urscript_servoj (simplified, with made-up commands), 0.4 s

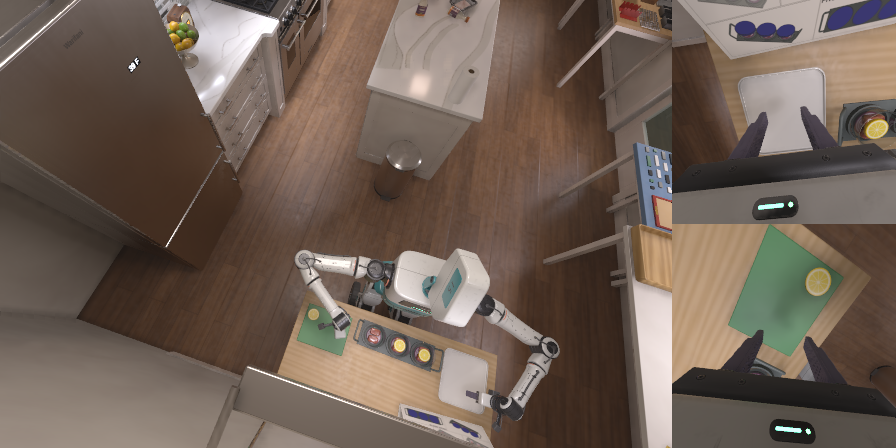R joints 89 85 -94 138 -93 87 -57, 292 -318 196, -1 1 -100, -94 -34 0, 76. L joints 76 76 -74 107 87 -93 31, 410 398 212, -1 0 -100, -1 -100 0, 62. Torso joints 379. Base. Camera 397 -417 1704, -38 -4 -92, -28 96 8
right: servoj([1.5517, 1.4798, -1.6345, 2.4048, -1.6229, 1.5124, -0.9917])
right: rq_move(104)
left: servoj([1.3181, 1.3180, -1.2897, 1.8712, 1.5260, -1.6274, 0.5351])
left: rq_move(132)
set_torso([0.379])
set_base([0.000, 0.000, 0.0000])

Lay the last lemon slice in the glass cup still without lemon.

right: servoj([1.5894, 1.7657, -1.7344, 2.2906, -1.6648, 1.4702, -1.3870])
left: servoj([1.3109, 1.3158, -1.2828, 1.8709, 1.5224, -1.6293, 0.5363])
